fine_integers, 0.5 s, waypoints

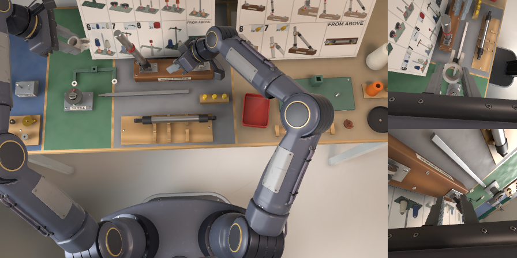R 585 -4 933, 3 61 -79, -76 53 38, 28. L 570 243 1132, 5 -49 -87, -98 -18 4, 31. Base. Camera 124 -57 1989, 24 0 -97, -4 -100 -1
58460,-408,93309,-11207,24790,8276,2803,56958,24265,113177,21095,-17356,5168,3059,0,0,0

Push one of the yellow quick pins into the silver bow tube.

56050,-6085,92459,-2253,28086,10897,2803,56967,24265,113181,21098,-17357,5166,0,1,-15,-2
